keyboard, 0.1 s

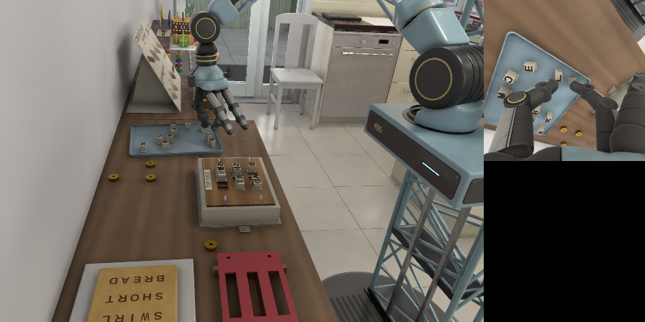R -66 476 1090, 9 99 -9, 68 -13 -72, 21, tips 0 -24 176, 30 123 159, 0 21 178, -30 125 157. Base. Camera 545, 3 48 87, 100 -7 0

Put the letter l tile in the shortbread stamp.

> f2 w1 x1
